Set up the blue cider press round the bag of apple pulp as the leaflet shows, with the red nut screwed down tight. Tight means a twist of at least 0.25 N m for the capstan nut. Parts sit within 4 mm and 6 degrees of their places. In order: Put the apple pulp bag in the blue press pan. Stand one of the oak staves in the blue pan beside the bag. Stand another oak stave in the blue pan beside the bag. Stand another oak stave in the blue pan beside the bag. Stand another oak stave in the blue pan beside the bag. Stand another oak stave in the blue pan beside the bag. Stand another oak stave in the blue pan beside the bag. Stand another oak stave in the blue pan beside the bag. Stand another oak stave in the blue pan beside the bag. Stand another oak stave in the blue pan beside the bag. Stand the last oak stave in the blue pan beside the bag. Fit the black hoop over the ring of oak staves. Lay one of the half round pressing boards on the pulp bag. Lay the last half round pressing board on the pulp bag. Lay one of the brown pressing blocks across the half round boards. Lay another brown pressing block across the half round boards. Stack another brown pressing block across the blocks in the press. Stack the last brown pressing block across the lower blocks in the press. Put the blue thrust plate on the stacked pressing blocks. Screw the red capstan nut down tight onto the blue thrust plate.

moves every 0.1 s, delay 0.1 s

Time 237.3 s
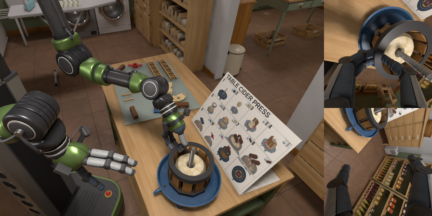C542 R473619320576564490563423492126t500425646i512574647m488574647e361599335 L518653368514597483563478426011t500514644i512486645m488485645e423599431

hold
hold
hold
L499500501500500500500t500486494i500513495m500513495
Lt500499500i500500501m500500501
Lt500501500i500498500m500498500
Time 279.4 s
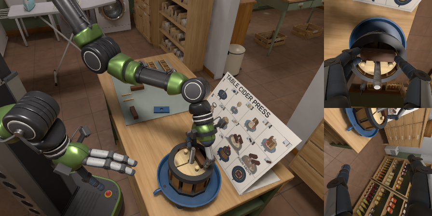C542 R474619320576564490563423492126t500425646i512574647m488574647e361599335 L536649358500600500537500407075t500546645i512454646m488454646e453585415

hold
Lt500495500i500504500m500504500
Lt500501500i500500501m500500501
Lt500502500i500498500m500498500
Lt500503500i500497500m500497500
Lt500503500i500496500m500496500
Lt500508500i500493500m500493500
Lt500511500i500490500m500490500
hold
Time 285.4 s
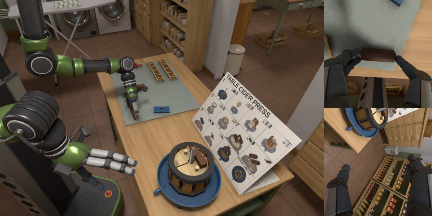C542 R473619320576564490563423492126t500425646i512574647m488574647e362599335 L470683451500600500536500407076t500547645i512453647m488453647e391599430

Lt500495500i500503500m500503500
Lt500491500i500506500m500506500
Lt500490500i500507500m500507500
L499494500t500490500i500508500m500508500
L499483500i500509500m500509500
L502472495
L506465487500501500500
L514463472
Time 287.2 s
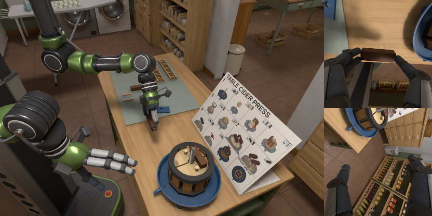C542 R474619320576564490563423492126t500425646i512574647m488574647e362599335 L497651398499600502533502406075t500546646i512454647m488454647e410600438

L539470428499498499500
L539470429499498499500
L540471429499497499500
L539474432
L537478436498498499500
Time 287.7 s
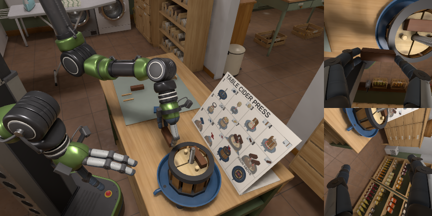C542 R474619320576564490563423492126t500425646i512574647m488574647e361599335 L514639369500600501536501407075t500546646i512454647m488454647e432596426

L531486446498498499500
L524496459
L515508473
L508518487
L502520495
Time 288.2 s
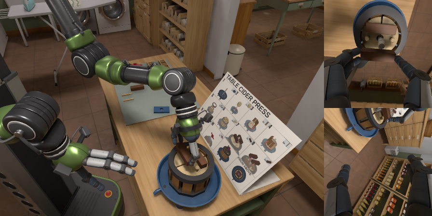C542 R473619320576564490563423492126t500425646i512574647m488574647e361599335 L523639352500600500538500407075t500546646i512454647m488454647e444590415

hold
L499506501500500500500
hold
hold
hold
hold
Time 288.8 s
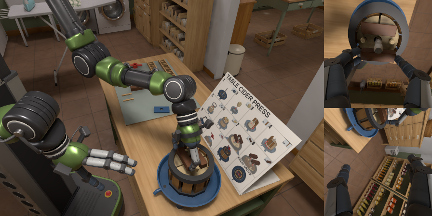C542 R473619320576564490563423492126t500425646i512574647m488574647e361599335 L523642352500600500538500407075t500546646i512454647m488454647e444590415

hold
hold
hold
L498499501
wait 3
L499502501
L499506501
L499511502
L499513502
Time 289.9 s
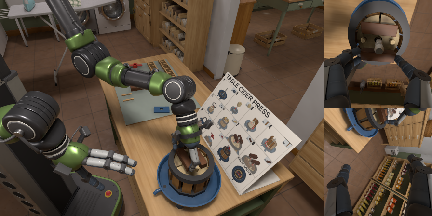C542 R473619320576564490563423492126t500425646i512574647m488574647e361599335 L523644352500600500538500407075t500546646i512454647m488454647e444590415

L499513501
L500511501
hold
hold
L499500500
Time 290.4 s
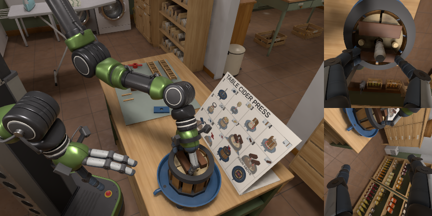C542 R473619320576564490563423492126t500425646i512574647m488574647e361599335 L523648352500600500538500407075t500546646i512454647m488454647e444590416

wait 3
Lt500493500i500506500m500506500
Lt500498500i500502500m500502500
Lt500501500i500499500m500499500
Lt500502500i500498500m500498500
Lt500503500i500496500m500496500
Lt500504500i500496500m500496500
Lt500512500i500489500m500489500
hold
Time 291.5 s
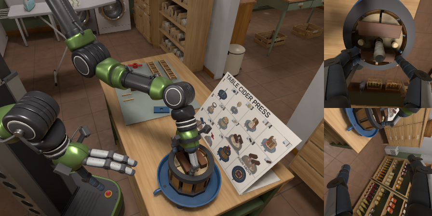C542 R473619320576564490563423492126t500425646i512574647m488574647e361599335 L523648352500600500538500407084t500551646i512450647m488450647e444590415

hold
hold
L499498501
L499488501
L499476502
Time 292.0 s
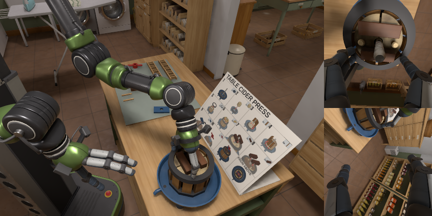C542 R473619320576564490563423492126t500425646i512574647m488574647e361599335 L523648352500600500538500407102t500561646i512441647m488441647e444590415

L498463504
L496456509500498500500
L493458518500495500500
L489465530500492500500
L483479546500488500500
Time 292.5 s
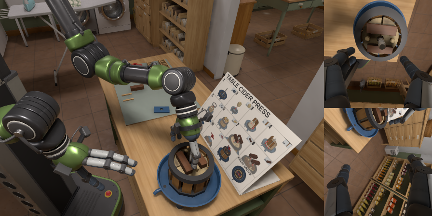C542 R473619320576564490563423492126t500425646i512574647m488574647e361599335 L523635354500600500540500408102t500561646i512441647m488441647e443591417

L478492560500485500500
L474505571500482499500
L473514576501480499500
L472520578501480499500
L472522577502480499500
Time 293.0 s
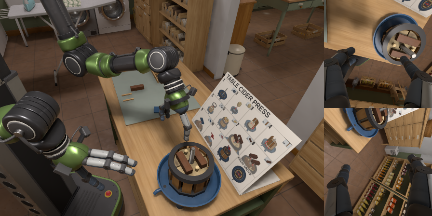C542 R473619320576564490563423492126t500425646i512574647m488574647e361599335 L514633381501600500560499420102t500561646i512441647m488441647e424599432

L472523577502481499500
L472523577503481499500
L472524577503481500500
L472524576504482500500
L472524576504482500500
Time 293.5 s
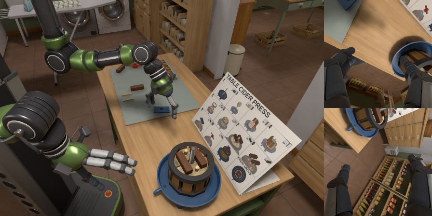C542 R473619320576564490563423492126t500425646i512574647m488574647e362599335 L504642413502600502580500440102t500561646i512441647m488441647e403600440

L472523576504482499500
L472523577505482499500
L471523577505481500500
L471523576506481500500
L471523576506480500500
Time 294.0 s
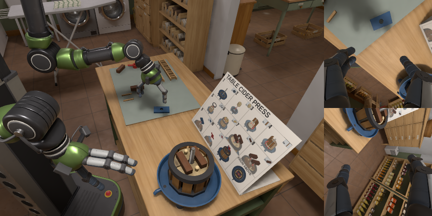C542 R473619320576564490563423492126t500425646i512574647m488574647e362599335 L493652444501600507592502462102t500561646i512441647m488441647e389599436

L471523576506479500500
L471523577506478499500
L471522577506477499500
L470522577506476499500
L470523577506475499500
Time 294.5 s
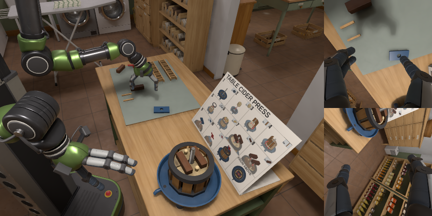C542 R473619320576564490563423492126t500425646i512574647m488574647e362599335 L482661475499599514600502492102t500561646i512441647m488441647e390598428

L472524575506475499500
L475526565505477499500
L480528553505482499500
L486528535503488500500
L492527520503493500500
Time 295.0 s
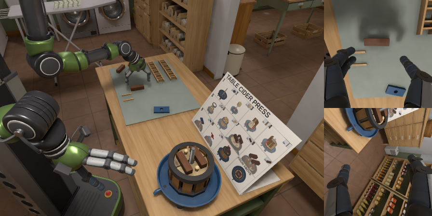C542 R473619320576564490563423492126t500425646i512574647m488574647e362599335 L472672502495598518597500523102t500561646i512441647m488441647e398599429

L497518509
L499510503
hold
hold
hold
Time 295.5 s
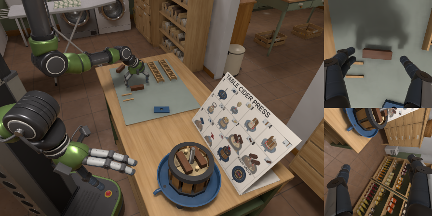C542 R473619320576564490563423492126t500425646i512574647m488574647e362599335 L471678506494598520596500527102t500561646i512441647m488441647e399600430

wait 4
L499500499
hold
hold
L499506499t500495500i500505500m500505500
L499512499
L499517499i500505500m500505500
L499517499t500495500i500505500m500505500
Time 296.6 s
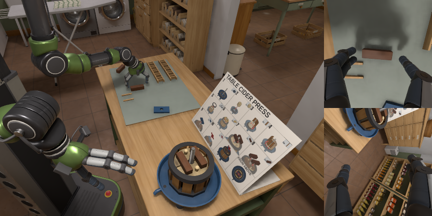C542 R473619320576564490563423492126t500425646i512574647m488574647e362599335 L471680505494598520596500527094t500557646i512445647m488445647e400600430

L499513499t500495500i500505500m500505500
L499508499t500495500i500505500m500505500
L499504499t500495500i500505500m500505500
Lt500495500i500505500m500505500
Lt500495500i500505500m500505500
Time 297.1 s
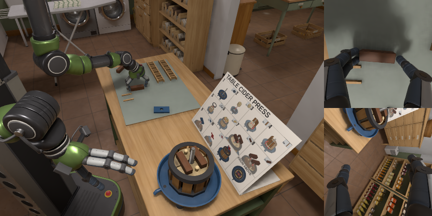C542 R473619320576564490563423492126t500425646i512574647m488574647e362599335 L471684505494598520596500527081t500550646i512452647m488452647e400600431

Lt500495500i500505500m500505500
Lt500499500i500501500m500501500
Lt500496500i500503500m500503500
Lt500492500i500506500m500506500
Lt500490500i500507500m500507500
L499494500
L499483500t500490500i500508500m500508500
L501473495500504500500
L505467486500509500500
